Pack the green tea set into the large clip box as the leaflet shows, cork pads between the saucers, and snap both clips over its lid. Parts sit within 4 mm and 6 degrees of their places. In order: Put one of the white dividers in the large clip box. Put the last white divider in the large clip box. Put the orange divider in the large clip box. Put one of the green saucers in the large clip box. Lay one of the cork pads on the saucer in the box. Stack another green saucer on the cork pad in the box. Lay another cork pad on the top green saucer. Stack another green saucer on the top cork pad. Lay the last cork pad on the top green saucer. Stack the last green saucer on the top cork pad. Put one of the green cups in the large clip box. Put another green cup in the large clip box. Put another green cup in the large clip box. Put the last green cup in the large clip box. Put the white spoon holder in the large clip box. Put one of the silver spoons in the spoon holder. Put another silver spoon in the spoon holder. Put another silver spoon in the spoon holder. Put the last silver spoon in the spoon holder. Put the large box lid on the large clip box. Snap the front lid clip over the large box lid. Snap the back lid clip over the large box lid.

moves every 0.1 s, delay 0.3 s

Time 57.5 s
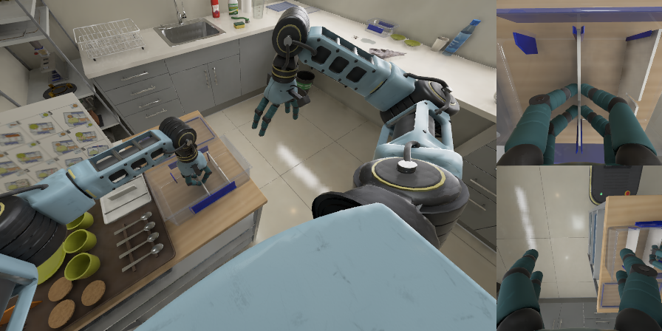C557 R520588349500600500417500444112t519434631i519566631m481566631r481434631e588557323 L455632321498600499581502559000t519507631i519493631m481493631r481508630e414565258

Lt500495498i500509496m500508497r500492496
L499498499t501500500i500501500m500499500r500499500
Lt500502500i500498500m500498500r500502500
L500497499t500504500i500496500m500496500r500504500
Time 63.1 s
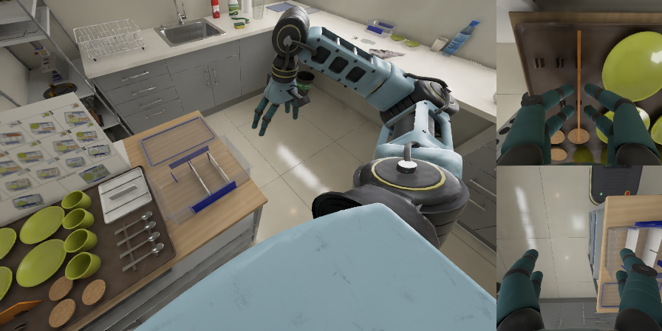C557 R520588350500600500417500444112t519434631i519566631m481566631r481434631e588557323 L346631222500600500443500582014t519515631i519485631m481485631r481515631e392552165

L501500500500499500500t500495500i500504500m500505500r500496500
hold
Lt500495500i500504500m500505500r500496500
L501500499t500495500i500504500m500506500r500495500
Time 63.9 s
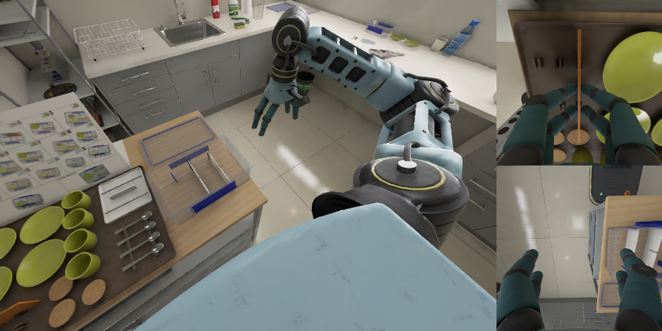C557 R520588350500600500417500444112t519434631i519566631m481566631r481434631e588558323 L346631222500600500442500582001t519508632i519490631m481491632r481509631e392552165

L500476500t500491496i500511495m500514494r500490495
L501464500t500488495i500516492m500519491r500486492
L503452501r500485492
L507446505
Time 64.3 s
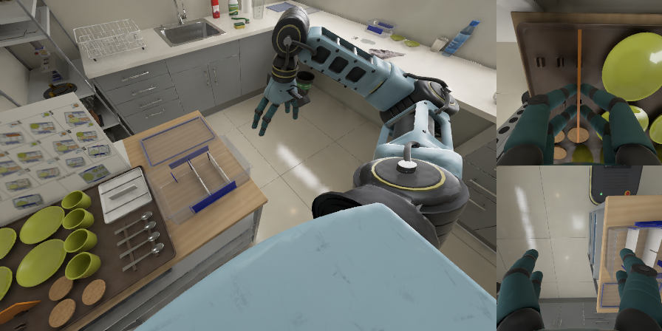C557 R520588350500600500417500444112t519434631i519566631m481566631r481434631e588558323 L346628222500600500442500582000t519507631i519491631m481492632r481507631e393551164

L522453517
L538466532
L552480544
L559489551
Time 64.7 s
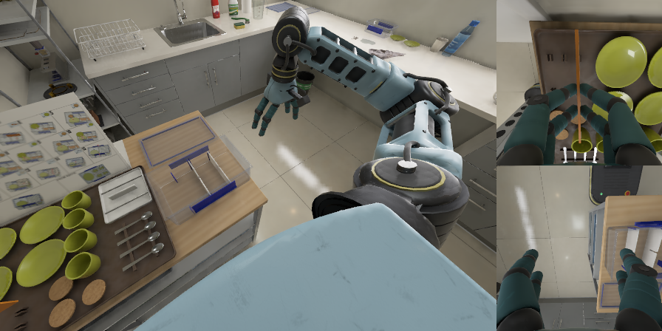C556 R520588350500600500417500444112t519434631i519566631m481566631r481434631e588558324 L348612224499600501442499582000t519506631i519492631m481493631r481507631e394549162

L562494553
L564496553500499499500
L564497553
L564497553e480508548
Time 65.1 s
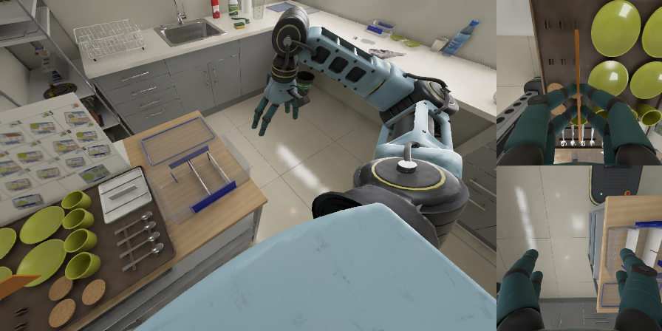C557 R520588350500600500417500444112t519434631i519566631m481566631r481434631e588558323 L366607240499600500442499582000t519506631i519492631m481493631r481507631e391551167

L563496553e483509556
L563496553e485507560
L564496552
L564496552
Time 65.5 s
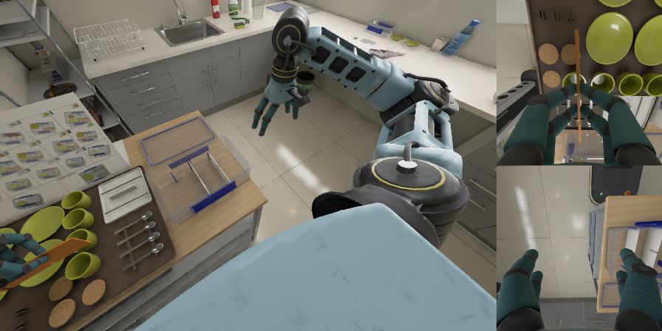C557 R520588350500600500417500444112t519434631i519566631m481566631r481434631e588558323 L387606258499600500442500581000t519506631i519492631m481493631r481507631e384554182

L563497553501499499500
L563498552
L563500552
L563500552
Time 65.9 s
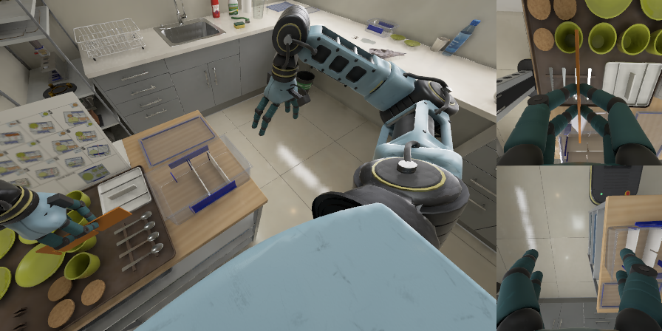C557 R520588349500600500417500444112t519434631i519566631m481566631r481434631e588557323 L407604276499600500441500581000t519506631i519492631m481493631r481507631e381556205

L563501553
L563501553
L563501552
L563501552
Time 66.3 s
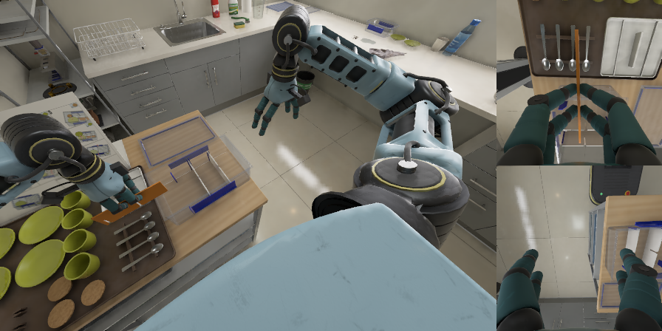C557 R520588349500600500417500444112t519434631i519566631m481566631r481434631e588557323 L428604295500600499441500581000t519506631i519492631m481493631r481507631e388557230

L563501552502499500500
L562501551
L558501548t500491496i500516492r500485492
L552501543
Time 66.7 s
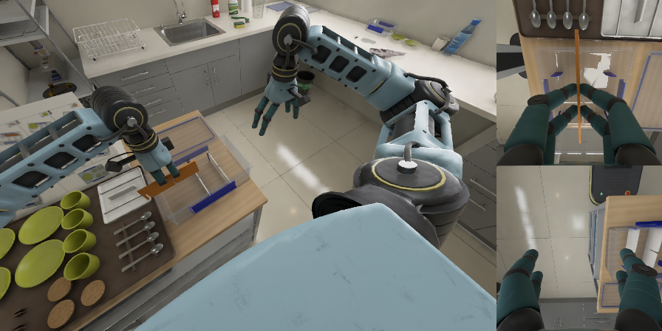C557 R520588349500600500417500444112t519434631i519566631m481566631r481434631e588557323 L448604313500600499441501580000t519506631i519492631m481493631r481507631e403557252

L542501534
L530501524
L517500513
hold
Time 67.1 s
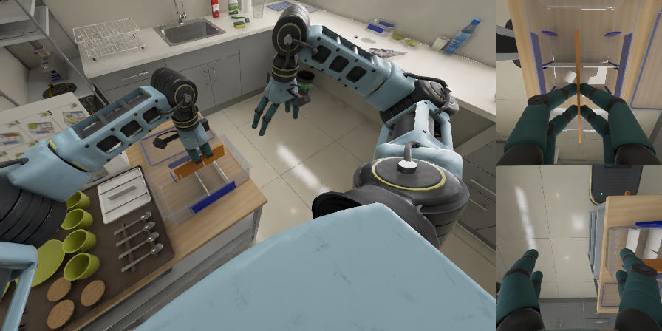C557 R520588349500600500417500444112t519434631i519566631m481566631r481434631e587557323 L466605328499600499440500580000t519506631i519492631m481493631r481507631e424555265

hold
hold
hold
hold
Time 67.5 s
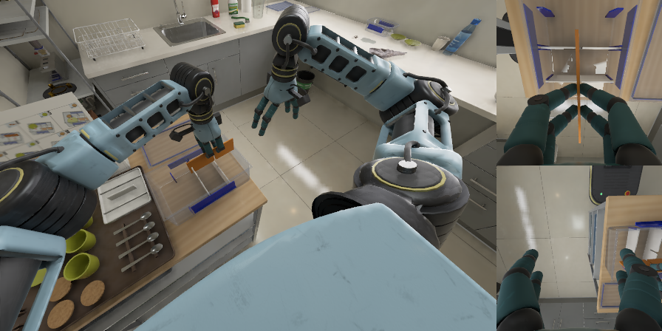C557 R520588349500600500417500444112t519434631i519566631m481566631r481434631e587557323 L470605332500600500440500580000t519506631i519492631m481493631r481507631e430555267

hold
hold
L498499498
hold
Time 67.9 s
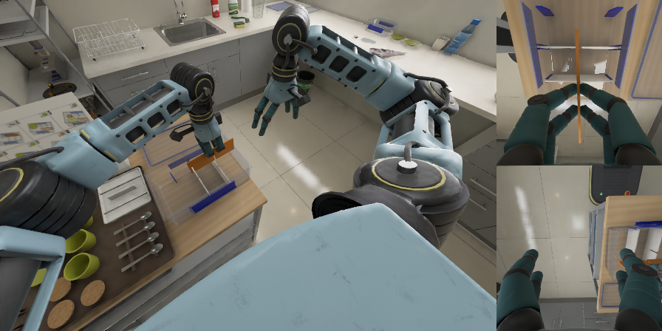C557 R520588349500600500417500444112t519434631i519566631m481566631r481434631e588557323 L470605332500600501440499580000t519506631i519492631m481493631r481507631e430555267

hold
hold
hold
L500505499500501500500
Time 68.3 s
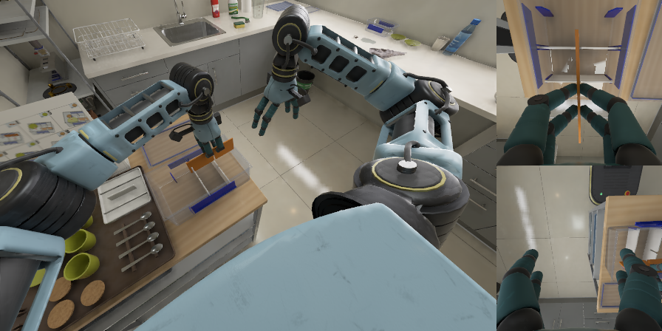C557 R520588349500600500417500444112t519434631i519566631m481566631r481434631e588557323 L470605332500600501440499580000t519506631i519492631m481493631r481507631e429555267

L500511499499502500500
L501515499
L501517500500502500500
L502517500
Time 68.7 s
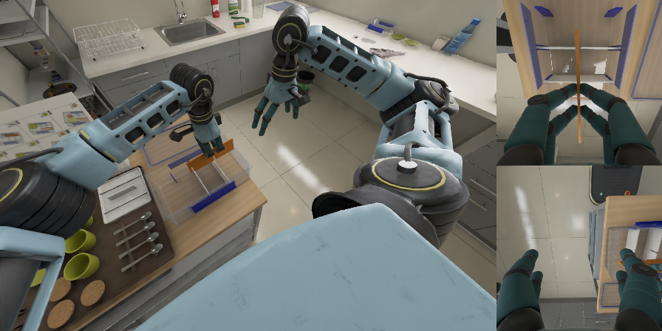C557 R520588349500600500417500444112t519434631i519566631m481566631r481434631e588557323 L470607332500600500441500581000t519506631i519492631m481493631r481507631e430555267

L502517500
L502515499i500517491m500516492
L501513499
L500512498
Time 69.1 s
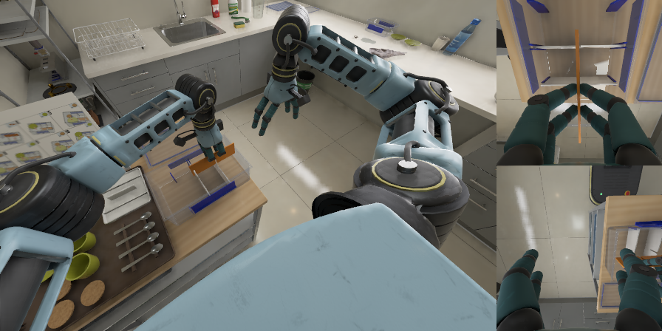C557 R520588349500600500417500444112t519434631i519566631m481566631r481434631e588557323 L471613333500600500442500582000t519506631i519492631m481493631r481507631e431558267

L500511498
L499512498
L500514499
L500519499
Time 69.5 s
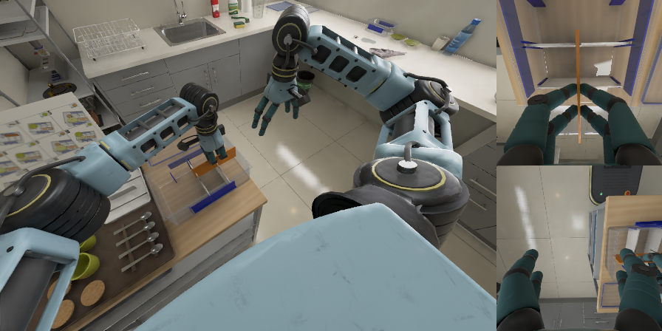C557 R520588349500600500417500444112t519434631i519566631m481566631r481434631e588557323 L471617333500600500442500582000t519506631i519492631m481493631r481507631e431560267

L500523499
L499524498
L500522498
L499518498
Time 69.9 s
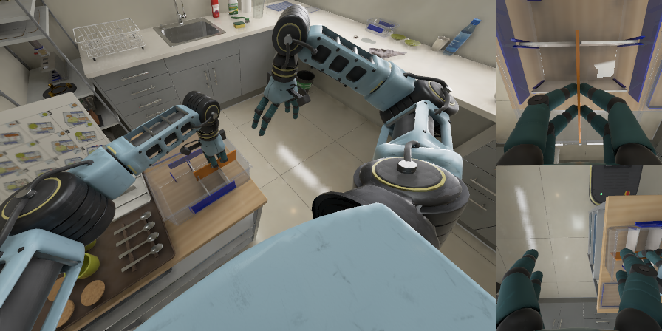C557 R520588349500600500417500444112t519434631i519566631m481566631r481434631e588557323 L471623333500600500442500582000t519506631i519492631m481493631r481507631e433563267

L500513498
L500507498
hold
hold
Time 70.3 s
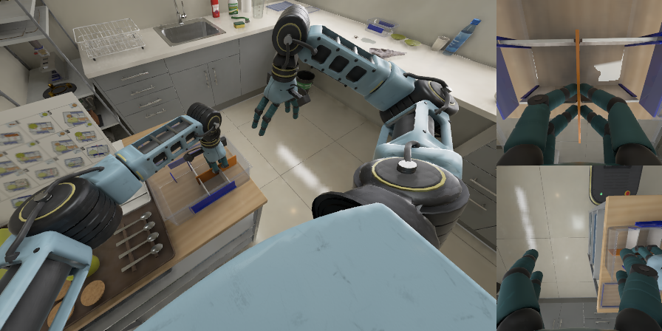C557 R520588349500600500417500444112t519434631i519566631m481566631r481434631e588557323 L471630333500600500442500582000t519506631i519492631m481493631r481507631e434566266

hold
Lt500496498i500509496m500508496r500492496
Lt500499500i500499500m500499500r500499500
L500499499t500502500i500498500m500498500r500502500
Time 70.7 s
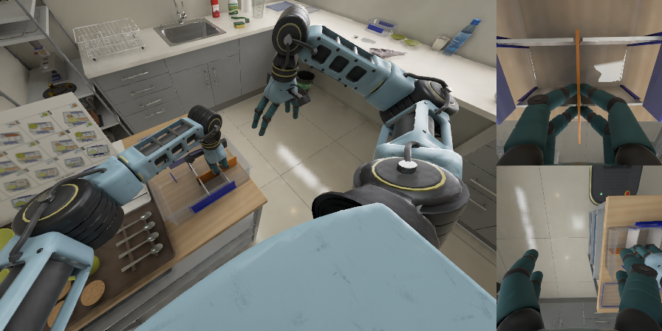C557 R520588349500600500417500444112t519434631i519566631m481566631r481434631e588557323 L471631333500600500442500582000t519506631i519492631m481493631r481507631e434566266

L500498499t500504500i500496500m500496500r500504500
L500491498t500508500i500493500m500493500r500508500
L499482498t500507500
L499469498i500498500m500496500r500504500
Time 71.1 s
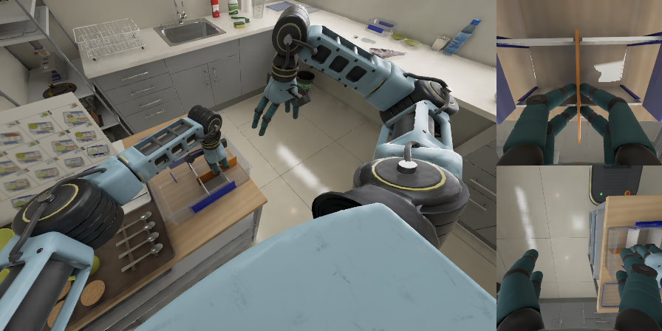C557 R520588349500600500417500444112t519434631i519566631m481566631r481434631e588557323 L471631333500600500442500582003t519509631i519489631m481490632r481509631e434566267

L499461498t500501500r500501500
L500462498m500500499
L500469498
L500480499
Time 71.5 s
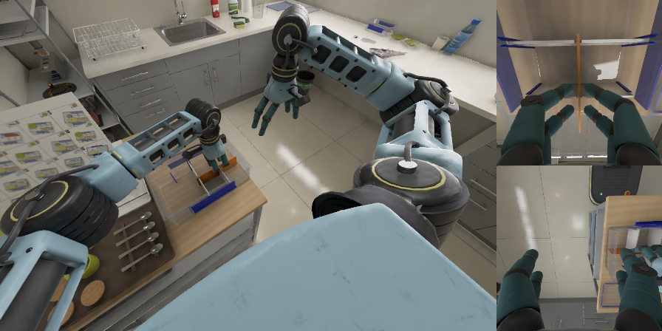C557 R520588349500600500417500444112t519434631i519566631m481566631r481434631e588557323 L471622333500600500442499582015t519515631i519485631m481484632r481515631e432562267

hold
hold
hold
hold
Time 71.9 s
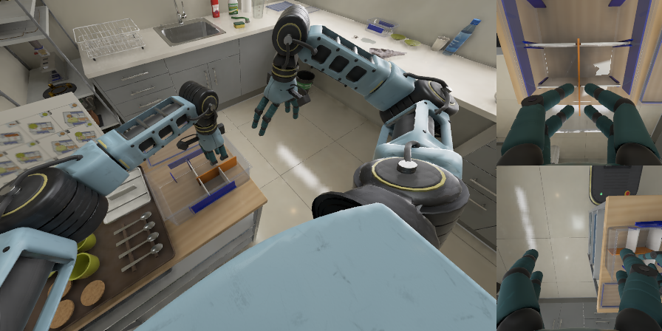C557 R520588349500600500417500444112t519434631i519566631m481566631r481434631e588557323 L471614333500600500442500582014t519515631i519485631m481485631r481515631e431559267

Lt500504501i500496501m500496501r500504501
Lt500525504i500475504m500476504r500524504
Lt500551499i500447498m500448499r500553498
Lt500562487i500432484m500432484r500566485
